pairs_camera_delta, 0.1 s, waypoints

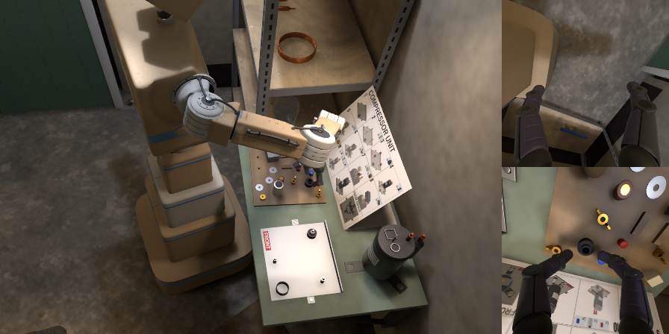R 215 37 1570, -4 55 84, -38 -78 49, 38, tips 0 -28 146, 0 27 147. L -484 -245 2003, -20 50 84, -64 -72 27, 126, tips 0 75 146, 0 -74 147. Base. Camera 2181, 4 -55 -84

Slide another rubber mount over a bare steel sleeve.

R: position x=-1 y=+7 z=+12 grip=-1 thumb thumb_x=+0 thumb_y=+0 thumb_z=+0 index index_x=+0 index_y=-1 index_z=-1 | L: position x=+0 y=+0 z=+0 | base forward=+0 left=+0 turn_left=+0.0
